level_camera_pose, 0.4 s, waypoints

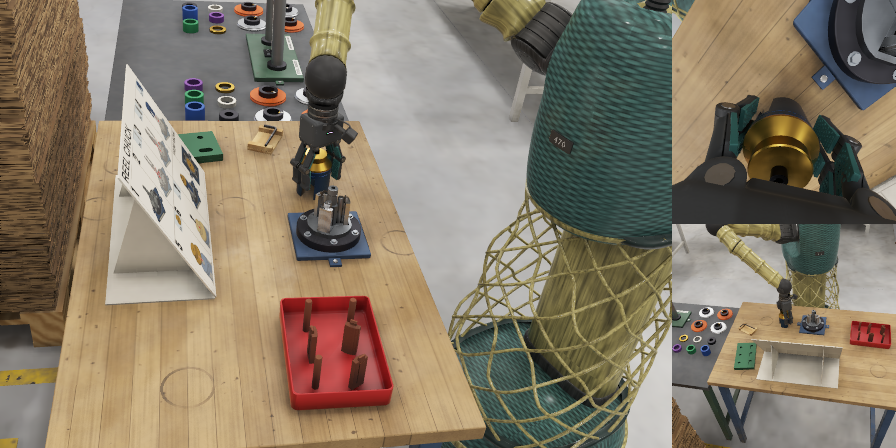R 41 857 1365, 0 100 -1, -78 0 -63, 72. Camera 906, 6 58 81, 100 -10 0
R510714591500600499422500437072

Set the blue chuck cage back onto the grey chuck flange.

R510708590500600499422500437063
